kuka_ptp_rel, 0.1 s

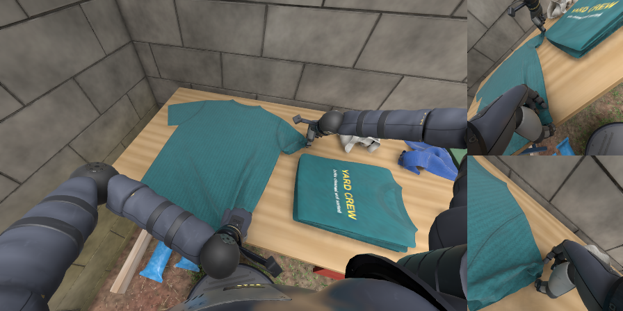R joints 91 60 -123 90 -134 45 -95, 589 -422 817, 0 0 -100, 90 -44 0, 22, tips 15 21 124, 15 72 125, 6 43 74, -10 40 66, -21 39 60. L joints 65 8 -113 131 18 -94 99, 269 -63 819, 0 0 -100, -87 49 0, 21, tips 15 -21 124, 15 -72 126, 6 -44 74, -10 -40 66, -21 -39 60. Torso joints 684. Base. Head -10 52. Camera 124 -13 1389, 61 -11 -79, -17 -99 0

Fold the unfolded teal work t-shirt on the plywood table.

R: PTP_REL {A1 -0.04, A2 -0.01, A3 -0.01, A4 -0.06, A5 0.00, A6 -0.07, A7 0.00}
R: GRIP(21.5)
L: PTP_REL {A1 -0.04, A2 -0.03, A3 0.00, A4 -0.07, A5 -0.01, A6 0.01, A7 -0.03}
L: GRIP(21.7)
